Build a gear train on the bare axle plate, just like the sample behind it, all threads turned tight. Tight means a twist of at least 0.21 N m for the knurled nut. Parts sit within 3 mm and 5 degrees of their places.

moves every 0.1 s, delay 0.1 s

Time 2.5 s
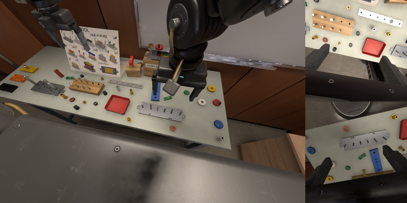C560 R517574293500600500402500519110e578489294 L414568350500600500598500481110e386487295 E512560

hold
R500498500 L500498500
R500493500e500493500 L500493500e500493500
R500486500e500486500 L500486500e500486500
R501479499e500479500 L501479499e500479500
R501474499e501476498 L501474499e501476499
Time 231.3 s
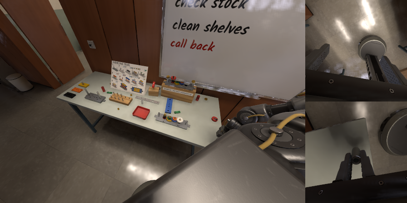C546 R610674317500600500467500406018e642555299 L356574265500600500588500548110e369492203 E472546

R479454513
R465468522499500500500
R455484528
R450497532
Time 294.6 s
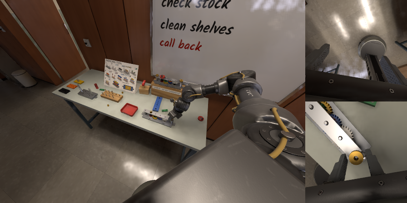C546 R536671362484597519578501562040e600571342 L356573265500600500588500548110e370492204 E472546

R500500500497500498500
R500500500496500498500
R500500500496500497500
R500500500497500497500
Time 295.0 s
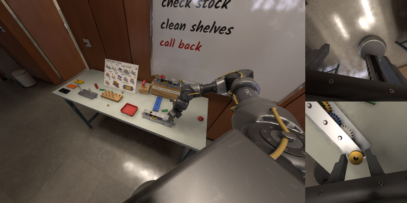C546 R536671362487598515578501562040e598571344 L356573265500600500588500548110e370492204 E472546

R501500499497500497500
R501500499497500497500
R500500499497500497500
R500500500497500498500
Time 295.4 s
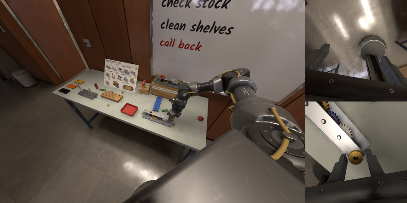C546 R536671362491599511578500562040e595570345 L356573265500600500588500548110e370492204 E472546

R500499500496500498500
R500499500496500497500
R500500500497500497500
R500500499497500497500
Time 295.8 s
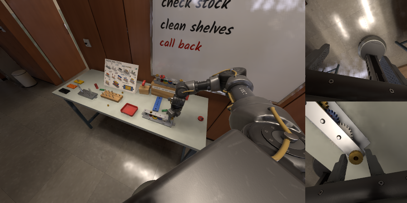C546 R536671362495600506578500562040e592570347 L356573265500600500588500548110e370492204 E472546

R501500499497500498500
R500500499497500498500
R500500499497499498500
R500500500497496497500
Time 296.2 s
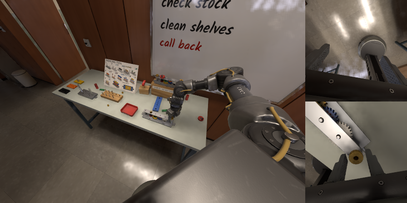C546 R536671362498600503578500562040e589570348 L356573265500600500588500548110e370492204 E472546

R501500500498488498500
R500500500499477499500e495493503
R500500500500466500500
R499499500500458500500
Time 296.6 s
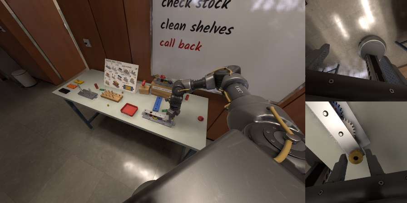C546 R536671362500600500563500578040e586569349 L356573265500600500588500548110e370492204 E472546

R500500500500452500500
R500500500500451500500
R501500500500451500500
R500499500500451500500
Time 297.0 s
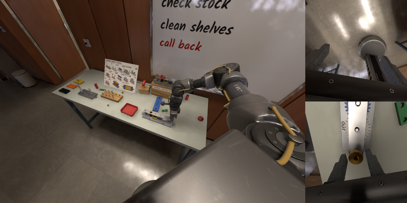C546 R536671362500600500503500600040e585567350 L356573265500600500588500548110e370492204 E472546

R500499500500452500500
R500500499500454500500e497491502
R500500499500460500500
R499500500500469500500
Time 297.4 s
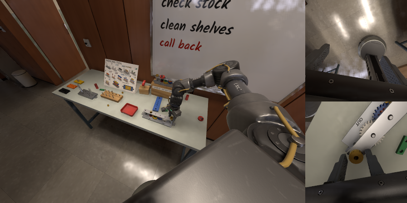C546 R536671362500600500442500581040e584565350 L356573265500600500588500548110e370492204 E472546

R500500500500481500500
hold
hold
R500500500500500500500
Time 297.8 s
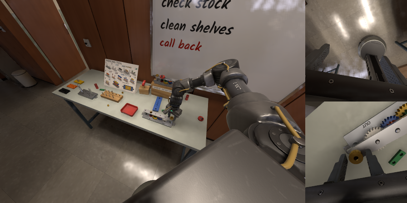C546 R536671362500600500425500566040e583563351 L356573265500600500588500548110e370492204 E472546

hold
hold
R500500500500500500479
hold
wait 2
